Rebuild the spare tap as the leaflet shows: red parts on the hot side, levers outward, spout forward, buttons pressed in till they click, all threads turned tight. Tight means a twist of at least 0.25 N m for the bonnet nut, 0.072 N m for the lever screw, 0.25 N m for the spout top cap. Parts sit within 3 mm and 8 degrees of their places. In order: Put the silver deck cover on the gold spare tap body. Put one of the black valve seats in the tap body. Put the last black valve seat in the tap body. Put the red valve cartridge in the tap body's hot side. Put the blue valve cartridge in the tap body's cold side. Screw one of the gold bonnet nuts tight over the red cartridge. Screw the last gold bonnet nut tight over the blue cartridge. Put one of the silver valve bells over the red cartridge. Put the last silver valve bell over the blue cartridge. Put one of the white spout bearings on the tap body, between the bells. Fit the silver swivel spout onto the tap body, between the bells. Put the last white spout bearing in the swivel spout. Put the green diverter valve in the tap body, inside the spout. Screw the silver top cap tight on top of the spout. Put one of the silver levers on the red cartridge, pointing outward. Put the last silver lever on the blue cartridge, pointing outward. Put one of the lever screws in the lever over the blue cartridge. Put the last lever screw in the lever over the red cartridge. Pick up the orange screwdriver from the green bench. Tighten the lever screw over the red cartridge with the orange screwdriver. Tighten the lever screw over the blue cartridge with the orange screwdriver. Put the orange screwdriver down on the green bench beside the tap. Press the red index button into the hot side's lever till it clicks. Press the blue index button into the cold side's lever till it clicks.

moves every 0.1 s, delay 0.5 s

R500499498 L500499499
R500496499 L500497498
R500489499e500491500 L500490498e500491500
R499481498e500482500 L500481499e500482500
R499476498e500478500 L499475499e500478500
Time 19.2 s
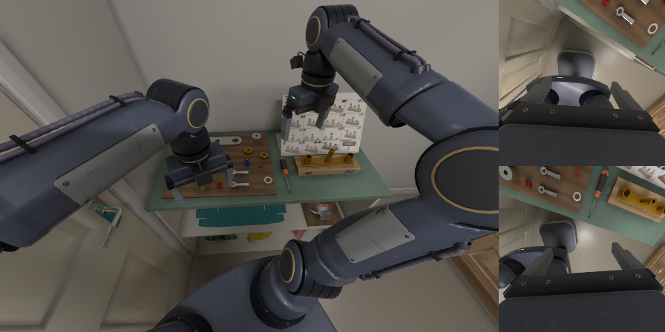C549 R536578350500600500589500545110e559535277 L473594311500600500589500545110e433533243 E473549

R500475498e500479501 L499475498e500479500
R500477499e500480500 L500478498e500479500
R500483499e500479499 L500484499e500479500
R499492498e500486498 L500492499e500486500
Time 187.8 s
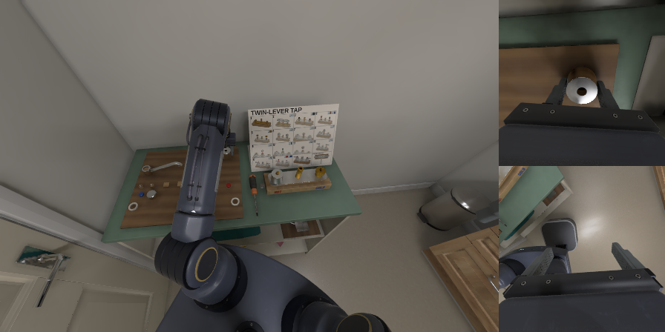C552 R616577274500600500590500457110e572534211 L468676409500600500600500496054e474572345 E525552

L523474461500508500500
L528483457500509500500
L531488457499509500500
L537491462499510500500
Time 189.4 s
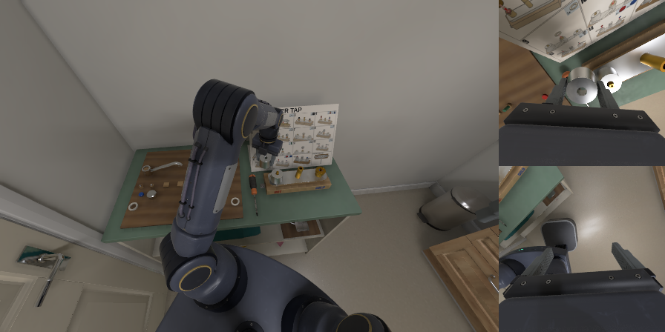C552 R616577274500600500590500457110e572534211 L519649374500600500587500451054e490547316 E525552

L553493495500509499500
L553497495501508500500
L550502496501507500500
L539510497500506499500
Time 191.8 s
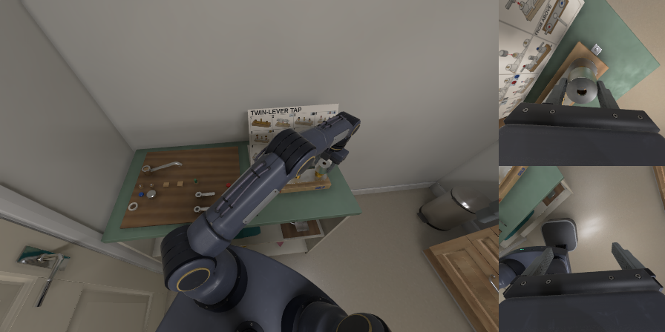C552 R616577274500600500590500457110e572534211 L579654369499600500564501423054e522576319 E525552

L498504499
L498505499
L499505500
L499504500
L498504500
L498505499
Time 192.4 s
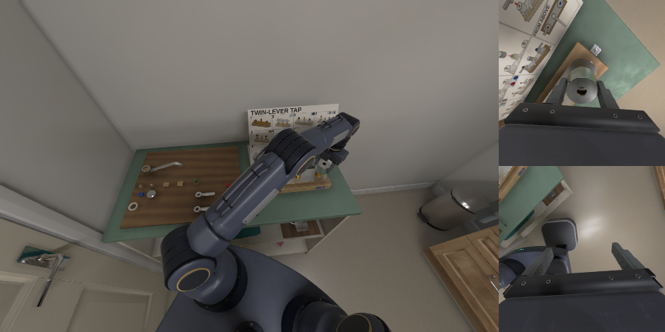C552 R616577274500600500590500457110e572534211 L579655369500600500563500423054e522576319 E525552

L498505499
L499505499
L499505500
L499505500
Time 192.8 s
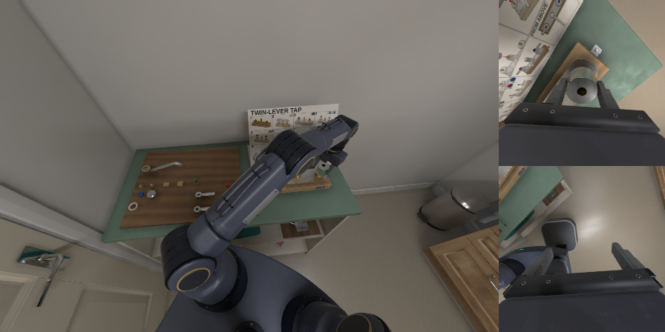C552 R616577274500600500590500457110e572534211 L579657369500600500563500423054e522577319 E525552

L498504500
L498505499
L499505499
L499505499
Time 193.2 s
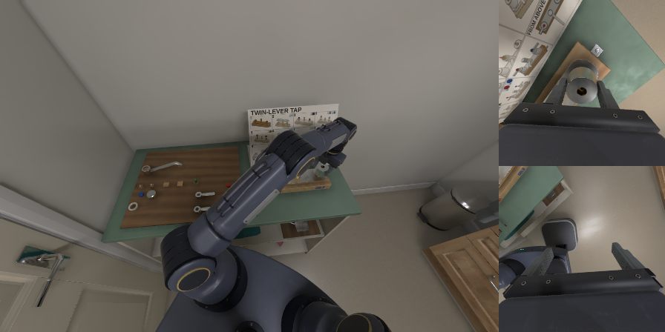C552 R616577274500600500590500457110e572534211 L579660369500600500563500423054e522578319 E525552

L499504500
L498504500
hold
hold
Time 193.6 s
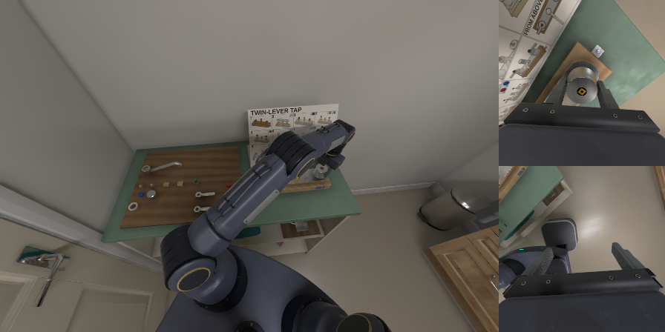C552 R616577274500600500590500457110e572534211 L579662369500600500563500423054e523579320 E525552

L499499500
hold
hold
hold
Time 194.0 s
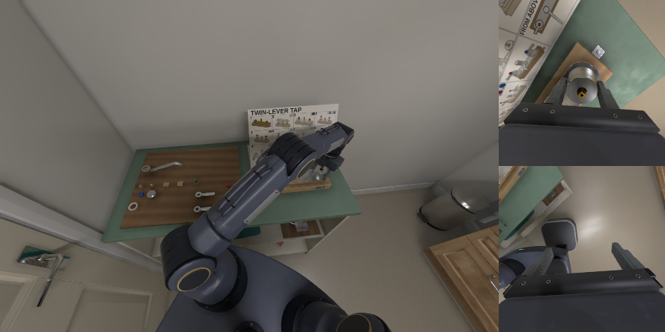C552 R616577274500600500590500457110e572534211 L579664369500600500563500423054e523580320 E525552

hold
hold
L498499499500500500512
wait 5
L499495500
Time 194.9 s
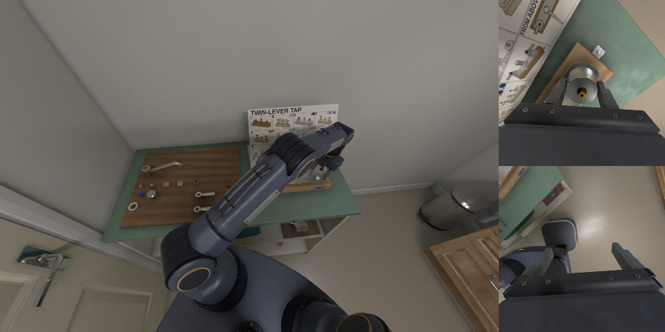C552 R616577274500600500590500457110e572534211 L579664369500600500563500423054e523580320 E525552

L499486499
L498476499
L497467499500499500500
L488466496500498500500
L473472491500496500500
L459483487500494500488
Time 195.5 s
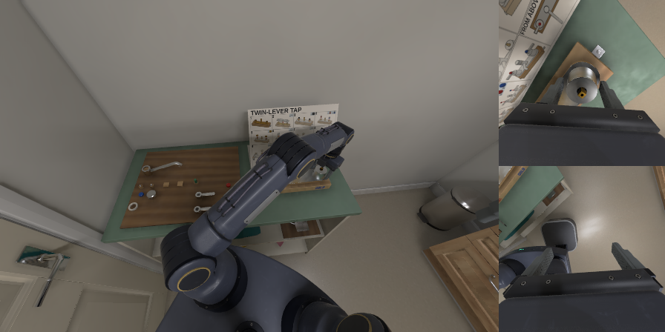C552 R616577274500600500590500457110e572534211 L579664369500600500563500423066e523580320 E525552

L450493485499493500500
L445499484499492500500
L444502483500491500500
L444504482500491501500
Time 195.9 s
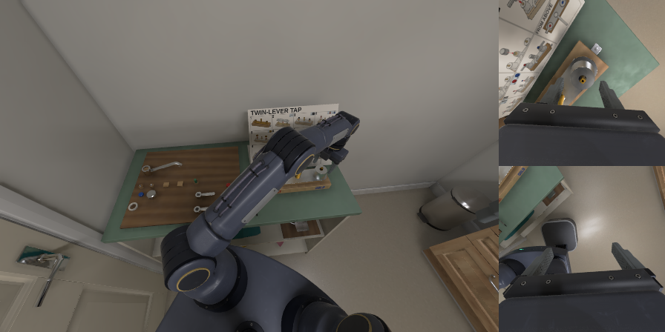C552 R616577274500600500590500457110e571534211 L577652369500600500565500424066e520573318 E525552

L443505482500491501500
L445505483500490501500
L445504484500490500500e473482488
L445504483499490500500
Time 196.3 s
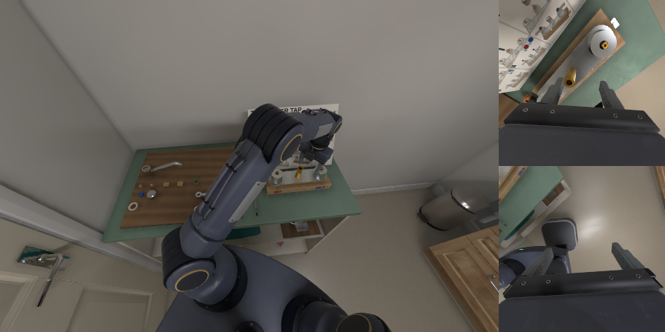C552 R616577274500600500590500457110e572534211 L561648364500600500571500429066e507555313 E525552

L445504483499490500500
L445505484500490501500
L445506483500490501500
L446509483500491501500
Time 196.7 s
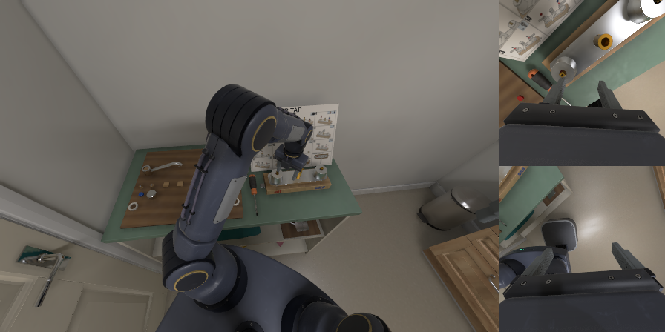C552 R616577274500600500590500457110e572534211 L534650356500600500581500442054e494544307 E525552

L446515484500491500500
L454523486500492500500
L465532489500493501500
L476535492500495501500
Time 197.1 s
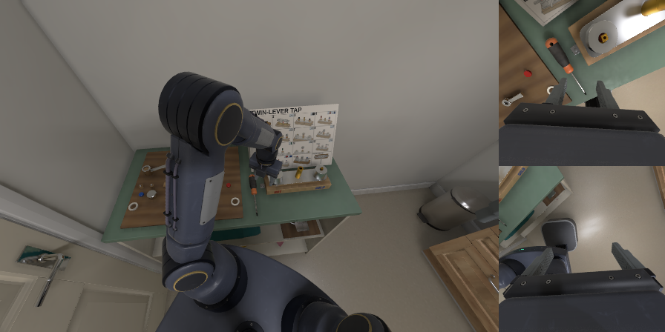C552 R616577274500600500590500457110e572534211 L511652349500600500589500454054e481537303 E525552

L489529496
L496519498500499500500
L499509499
hold
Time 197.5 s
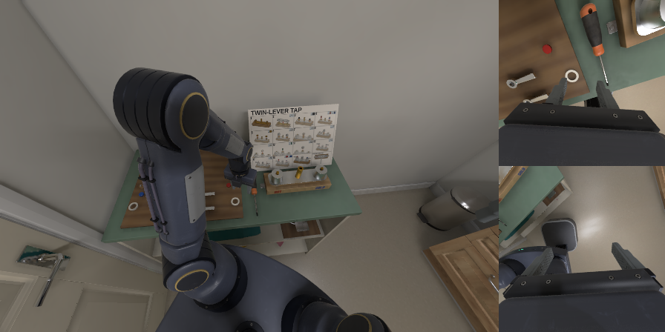C552 R616577274500600500590500457110e572534212 L489659343501600500594499467054e471535302 E525552

L500500500
hold
hold
hold
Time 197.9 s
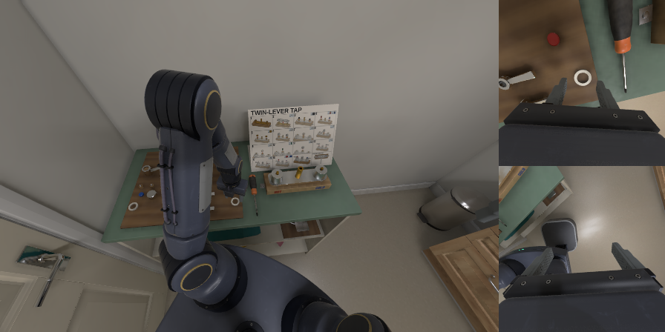C552 R616577274500600500590500457110e572534211 L483671341500600500596500471054e474540312 E525552

hold
hold
L500500499
hold
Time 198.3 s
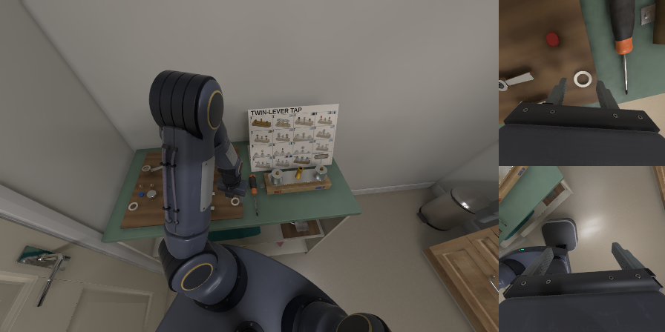C552 R616577274500600500590500457110e572534211 L483672341500600500596500471054e475541313 E525552

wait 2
L500503499
L501507499
L501510499
L500511499
L499510499
L499508499
L499504499
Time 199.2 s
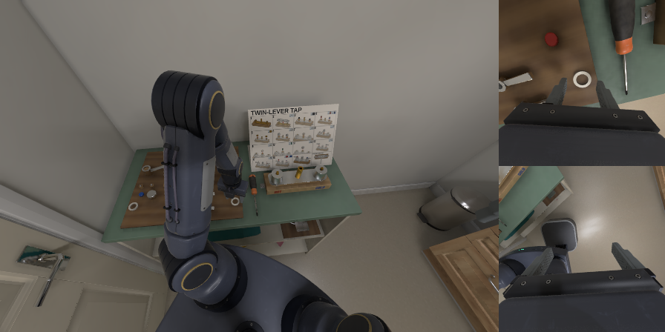C552 R616577274500600500590500457110e572534211 L483673341500600500596500471054e475541314 E525552

hold
hold
L499500499500500500460
L499500499500500500460
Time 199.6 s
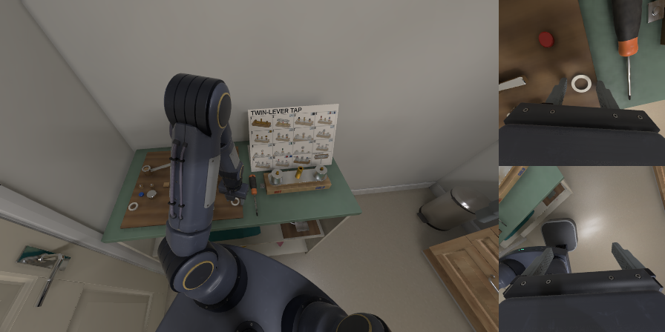C552 R616577274500600500590500457110e572534211 L483678340500600500596500471054e477544318 E525552

L500499500500500500460
L500499500500500500460
L499499499500500500463
L499500499
hold
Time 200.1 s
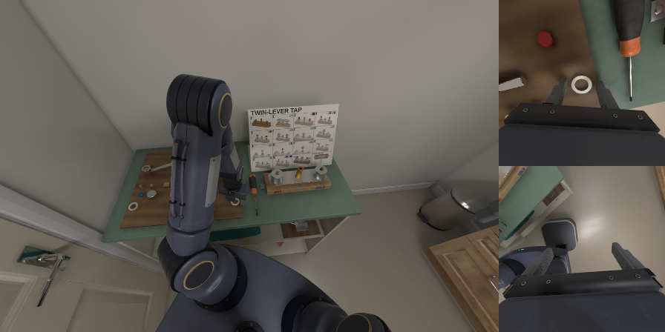C552 R616577274500600500590500457110e572534211 L483679340500600500596500471054e478545319 E525552

hold
hold
hold
hold
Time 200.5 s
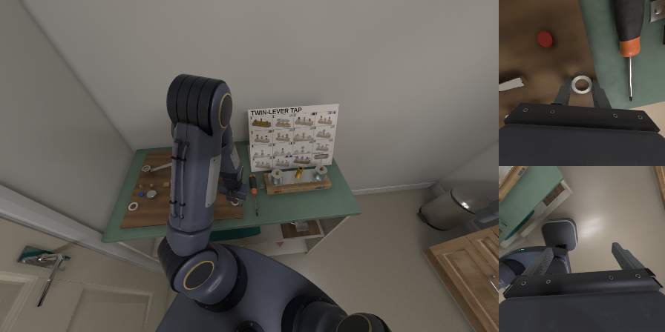C552 R616577274500600500590500457110e572534211 L483679340500600500596500471036e478545319 E525552

L501491500
L505482501500502500500
L517473505500504500500
L530467511500506500500
L540468515500508500500
L545473516500509500500
L548476517500510500500e519501493
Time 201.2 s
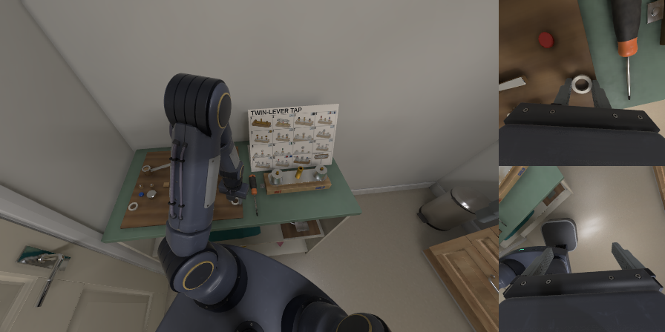C552 R616577274500600500590500457110e572534211 L484677340500600500596500471036e477544317 E525552

L549478518500510500500
L549479517500510499500
L548480517500510499500
L549479518501511499500
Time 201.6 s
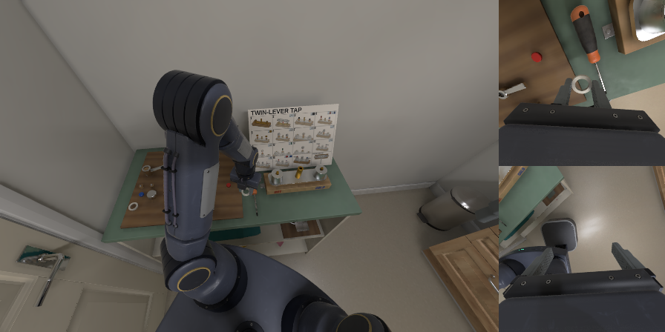C552 R616577274500600500590500457110e572534211 L498663346500600500592500462036e478539308 E525552

L549480518501510500500
L550481518500510500500
L550484518500509499500
L543493516500507499500
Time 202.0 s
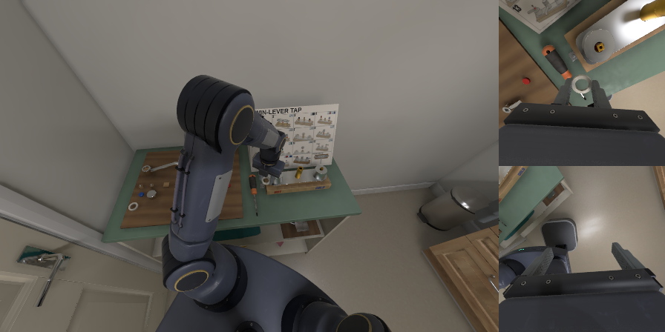C552 R616577274500600500590500457110e572534211 L519654353500600500586500448036e486540307 E525552

L536501514500506499500
L521510508
L508515503500502500500
L502512500
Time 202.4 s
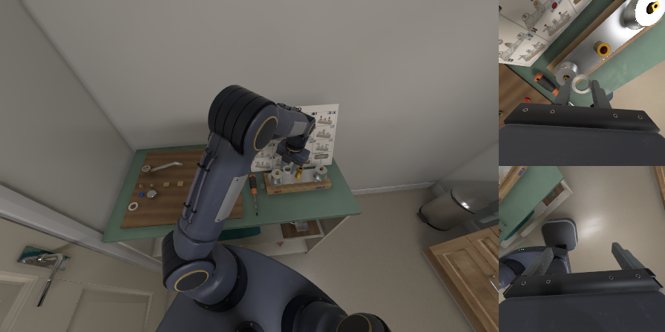C552 R616577274500600500590500457110e572534211 L541646361499600500577501436036e496546309 E525552

L500505500
L499501500
hold
hold
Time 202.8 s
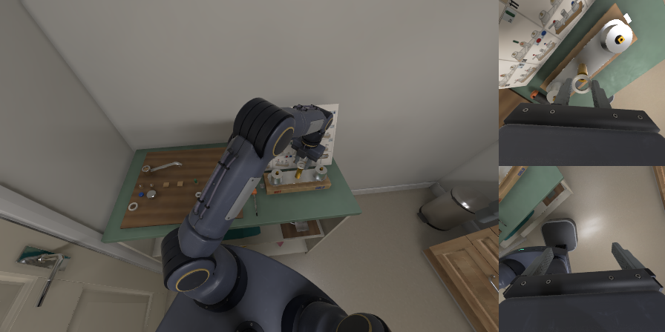C552 R616577274500600500590500457110e572534211 L554648366500600500572500431036e505554314 E525552

hold
hold
hold
L498499500
hold
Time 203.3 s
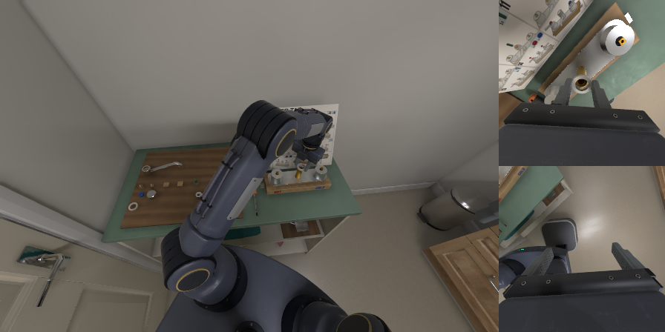C552 R616577274500600500590500457110e572534211 L554650366499600500571500430036e507556315 E525552

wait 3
L498500499501500499500
L498502499
L498504499
L499505500
L499505500
L499505499
L498505499
L498505499
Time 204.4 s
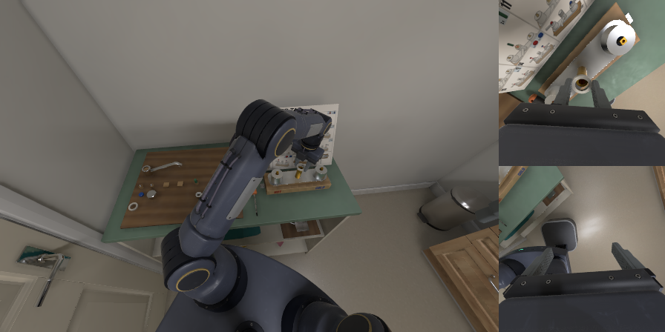C552 R616577274500600500590500457110e572534211 L554650366500600501571500430036e506556315 E525552

L498506499
L498505499
hold
hold
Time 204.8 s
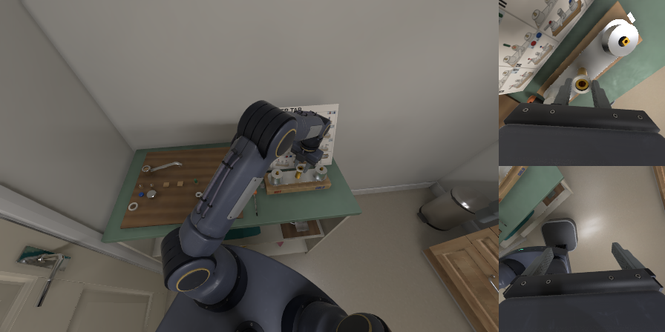C552 R616577274500600500590500457110e572534211 L554653366500600501571500430036e507557316 E525552

hold
L499507499
L499514499
L498517499
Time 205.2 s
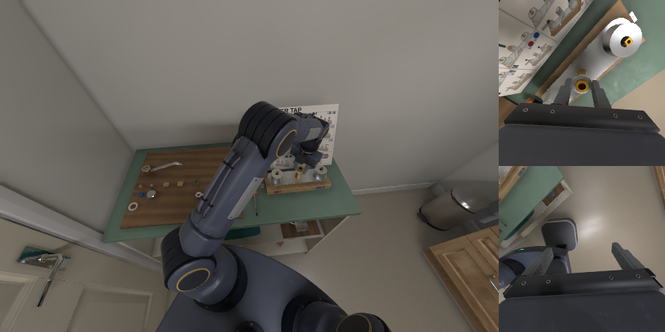C552 R616577274500600500590500457110e572534211 L554655367501600501571500430036e507557316 E525552

L498517499
L499517499e508509502
L498516500
L499511499
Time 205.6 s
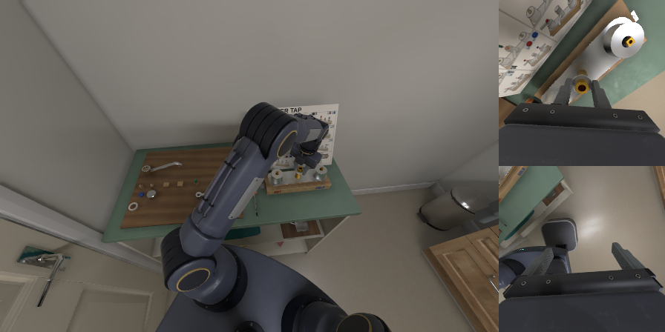C552 R616577274500600500590500457110e572534211 L554658367500600501571500430036e508558317 E525552

L499504499
hold
L498500500
hold
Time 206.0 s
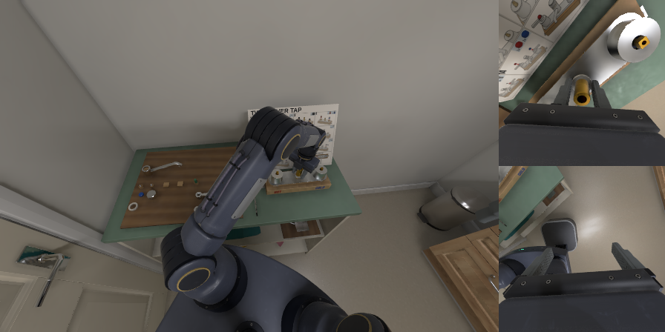C552 R616577274500600500590500457110e572534211 L554664366500600501571500430036e510561318 E525552

hold
L499499499500499500512
hold
L499499499500500500500
hold
L499498500
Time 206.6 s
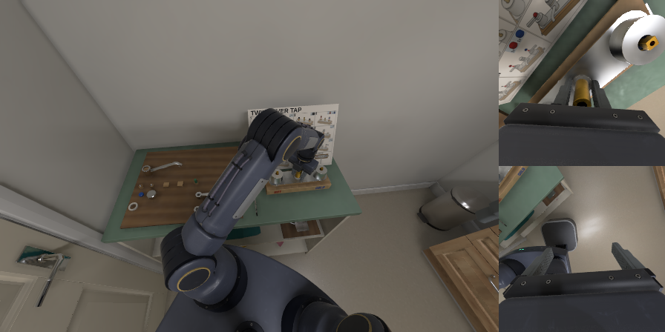C552 R616577274500600500590500457110e572534211 L554667367500600500571500430036e511563319 E525552

L499491500
L498481500
L499469500
L498462499
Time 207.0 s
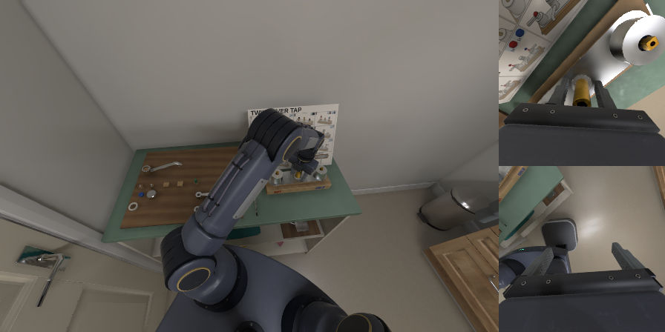C552 R616577274500600500590500457110e572534211 L554667366500600500572500430048e511563319 E525552

L495467499500499500500
L489476499500497500500
L474486498500493500500
L458492497500489500500
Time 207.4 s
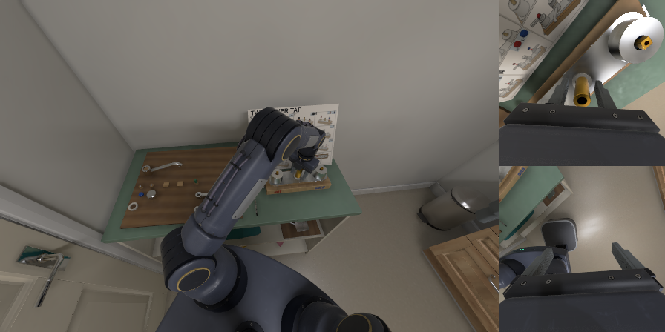C552 R616577274500600500590500457110e572534211 L554665366500600500572500430048e510561318 E525552

L447496497500485500500
L445499497500483500506
L444501497500482500500
L443502497500481500500
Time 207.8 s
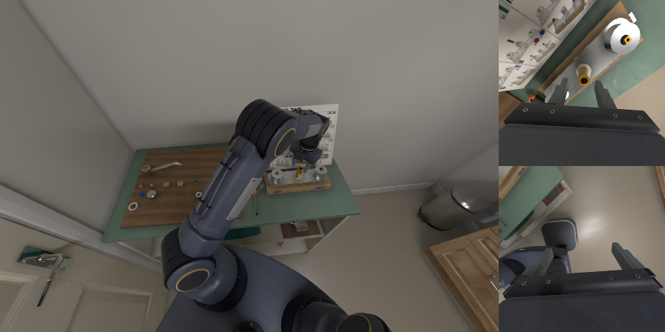C552 R616577274500600500590500457110e572534211 L552650366500600501573500432048e505555315 E525552

L442502498500479500500e477488493
L442502498500478500500e478490493
L444501499500478500500e479492495
L442502500500477500500
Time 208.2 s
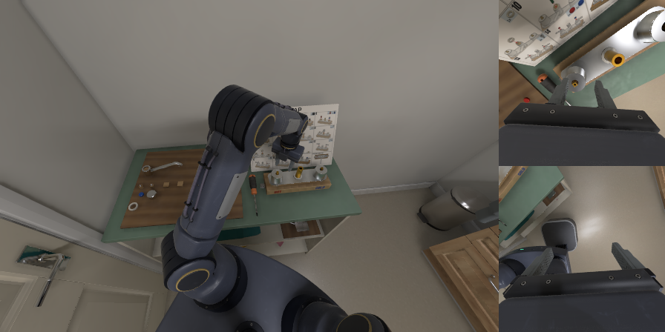C552 R616577274500600500590500457110e572534211 L532648366501600501586500448048e494546312 E525552

L442502500500476500500
L444502501501476501500
L443501503501475501500
L443501504500475500500
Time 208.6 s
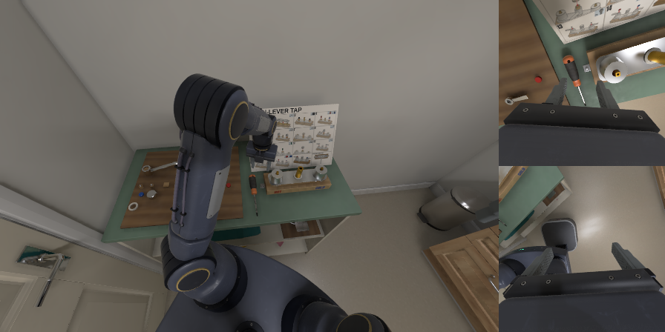C552 R616577274500600500590500457110e572534211 L508649365501600501597499477054e483540309 E525552

L443502505500474500500
L444502505500475501500
L443502506501474501500
L443502507501475501500
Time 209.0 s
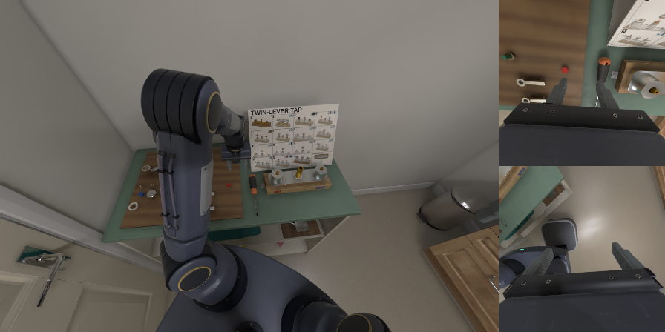C552 R616577274500600500590500457110e572534211 L484650365500600502599499512054e474538308 E525552

L445501507500476500500
L444501507500475500500
L445502507501476501500e492513520
L443502507501476501500e491515523
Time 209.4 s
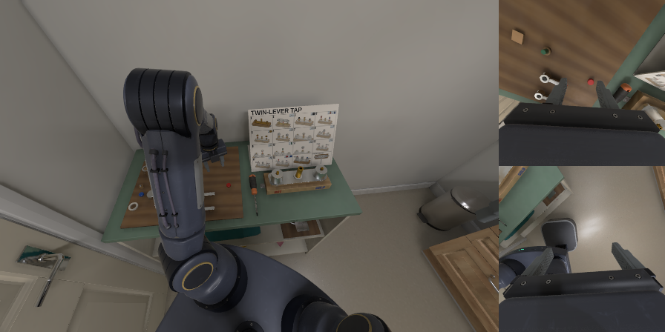C552 R616577274500600500590500457110e572534211 L459651368499600502588500548054e467538310 E525552

L445502506500478501500
L443502506500478501500
L443502507500479500500
L444502507501480500500
